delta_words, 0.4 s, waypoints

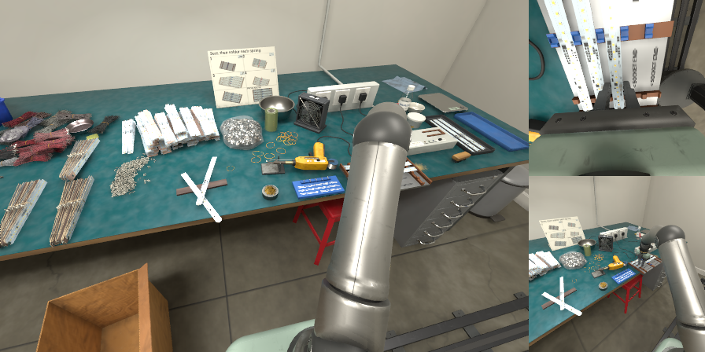R 394 613 634, 0 100 -1, 22 -1 -97, 23. Base. Camera 641, 0 70 72, 100 0 0

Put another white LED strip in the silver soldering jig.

R left 10 up 49 away 1 ccw 1 open 1
